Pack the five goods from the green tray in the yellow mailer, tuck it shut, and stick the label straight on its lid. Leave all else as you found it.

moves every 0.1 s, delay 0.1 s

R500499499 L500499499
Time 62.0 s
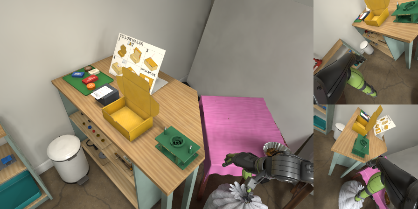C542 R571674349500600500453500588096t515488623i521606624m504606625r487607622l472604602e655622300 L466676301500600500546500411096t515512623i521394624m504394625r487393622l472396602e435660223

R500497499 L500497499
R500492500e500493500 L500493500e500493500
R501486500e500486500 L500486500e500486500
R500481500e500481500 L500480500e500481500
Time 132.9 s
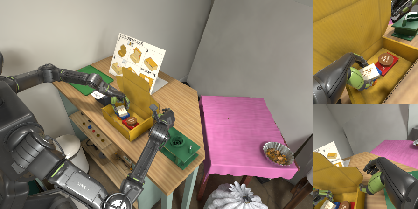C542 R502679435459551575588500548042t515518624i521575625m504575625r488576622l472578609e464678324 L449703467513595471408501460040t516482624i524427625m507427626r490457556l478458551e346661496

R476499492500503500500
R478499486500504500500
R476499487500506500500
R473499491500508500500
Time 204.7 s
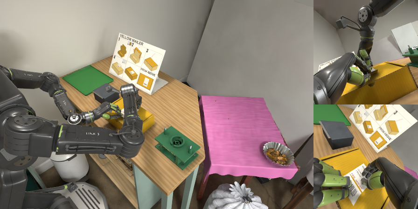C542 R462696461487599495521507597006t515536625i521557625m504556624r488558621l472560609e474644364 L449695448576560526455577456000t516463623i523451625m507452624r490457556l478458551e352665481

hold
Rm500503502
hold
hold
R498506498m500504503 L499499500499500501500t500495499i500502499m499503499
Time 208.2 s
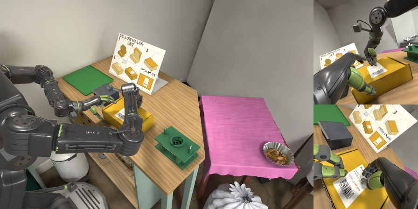C542 R464696463486599495521508597006t515536625i521558625m504557625r488560622l472560609e474643366 L433687450564576513443558443096t515510623i524395624m507397626r490460566l478461560e342658489

R502505500m499519506r500499499 L472483524e464480517
R498505495 L472481526e461477516
R493506490 L473481527e458475514
R489506487 L474481526e458475510
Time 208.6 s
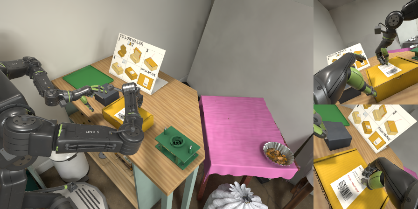C542 R464695463487599496521507597008t515536625i521558625m504561626r488558621l472560609e474643366 L420680461564576513442558443096t515512623i524394624m507394625r490460566l478461560e326650497

R486507486498500501500m500512505 L477482523e461476506
R485509485m500510504 L483487516e471482503
R484510484m501506503 L492493507
R485511483m501502502
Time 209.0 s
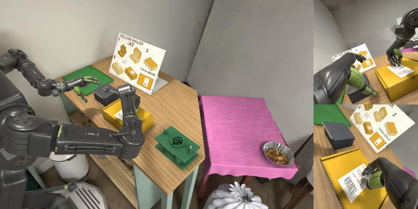C542 R460694459488599497522506597014t515536625i521558625m503573629r488558621l472560609e475643362 L411674470564576513442558442096t515512623i524394624m506394625r490460566l478461560e309640499

R485511483m501498501
R486511483m501494500
R486511482m501492500
R486511482m501490499
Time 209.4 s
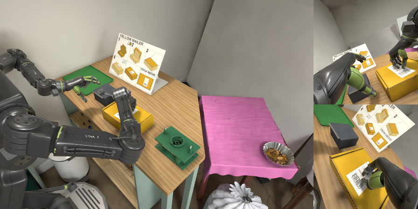C542 R456695454488599497521505598014t515536625i521558625m503573630r488558621l472560609e475644358 L412674470564576513442558442096t515512623i524394624m506394625r490460566l478461560e309639499

R486510482m501490499
R487509483m501490498
R488508484m501489497
R491507487m500492498
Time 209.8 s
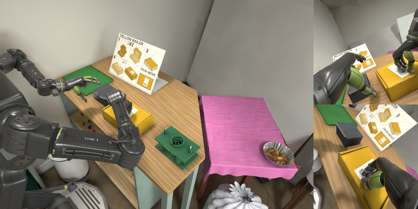C542 R451696448488599496521507597007t515536625i521558625m504559627r488558621l472560609e475645354 L412674470564576513442558442096t515512623i524394624m506394625r490460566l478461560e309640499

R495504492m500496499 L499499499
R497502496m500500501
Rm500502501
hold
Rm499503501
Rm499504501r500500501
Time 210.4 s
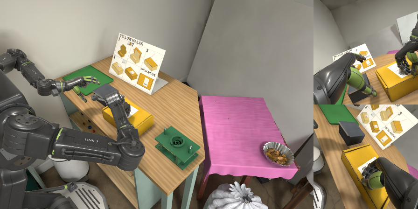C542 R449697446487599494521508597004t515536625i521557625m504553624r488558621l472560609e475646352 L411674470564576513442558442096t515512623i524394624m506394625r490460566l478461560e309640499

Ri501499500m499505501
Rm499506502
L500499499
Rm500505502
Ri499501500m500506502
hold
Rm500506503
Rm500506503
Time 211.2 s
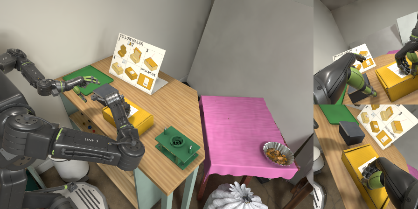C542 R449697446487599494521508597006t515536625i521558625m504556624r488558622l472560609e475646353 L412674470564576513442558442096t515512623i524394624m506394625r490460566l478461560e309640499

Rr499501500
R499498498t500490500i500509500m500517503r499512501l500508500
R499485498t500479500i500519500m501526502r499521500l500516501
R501473498t500468500i500527501m502542499r500531499l500529499
R504467496501501500500t500465499i500535500m501534497r501528501l500532495
R510467490503503499500t500473498i500529498m499523498r501522500l500520495
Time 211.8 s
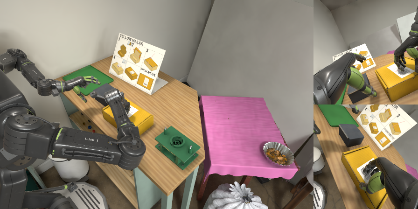C542 R449691445487599494521509597049t515516625i521576626m505584627r487579622l472578611e476643352 L412674470564576513442558442096t515512623i524394624m506394625r490460566l478461560e309640499

R519471481505506499500t500484498m499509500r501513499l500512495e505483473
R527476475507507498500r500510499l500507496e503482461
R531480472508508497500e498487456
R532481471508509497500e495486455 L500499499
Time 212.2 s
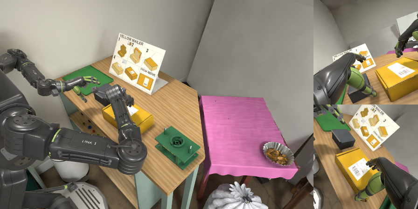C542 R457678439489599502529501596096t515488623i521605624m504607625r488603622l472601604e478636341 L411674470564576513442558442096t515512623i524394624m506394625r490460566l478461560e309640499

R532482471508508498500e492485455
R530483473508508498500
R527485476507507498500
R520489482505505498500
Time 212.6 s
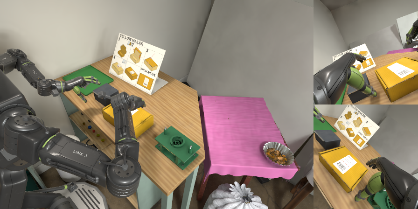C542 R472670427494599516541488590096t515488623i521605624m504606625r487607622l473602604e475630321 L412674470564576513442558442096t515512623i524394624m506394625r490460566l478461560e309640499

R511494490502503499500
R503498496
R500499499
hold
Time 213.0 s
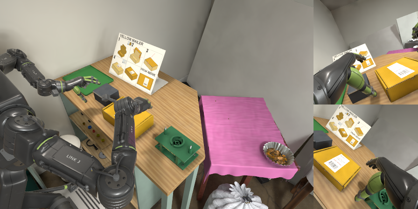C542 R478668422497598521545483588096t515488623i521605624m504606625r487607622l473602604e472627314 L412674470563576513442558442096t515512623i524394624m506394625r490460566l478461560e309640499

hold
hold
hold
hold
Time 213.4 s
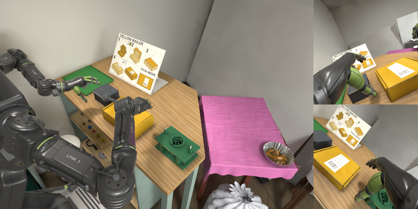C542 R478668422497598520545483588096t515488623i521605624m504606625r487607622l473602604e472627314 L412674470564576513442558442096t515512623i524394624m506394625r490460566l478461560e309640499

hold
hold
hold
hold
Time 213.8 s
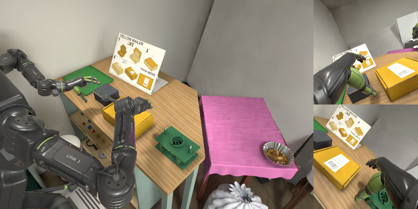C542 R478668422497598520545483588096t515488623i521605624m504606625r487607622l473602604e472627314 L412674470563576513442558442096t515512623i524394624m506394625r490460566l478461560e309640499

hold
hold
hold
hold
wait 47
done
